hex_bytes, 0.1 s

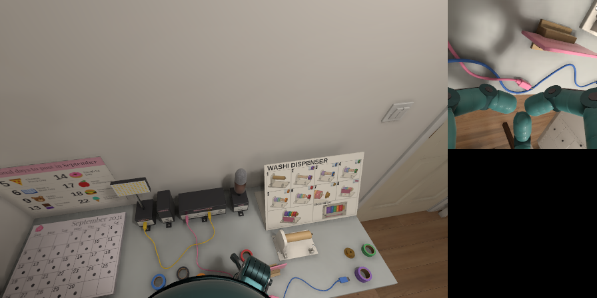R 133 850 139, 50 87 0, 87 -50 -1, 10, tips 0 -16 133, 10 6 132, -11 6 132. Base. Camera 913, 0 74 68, 100 0 0

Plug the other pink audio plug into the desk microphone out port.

7E083C86884B7DE83ED51800800800800800800800800800800800800
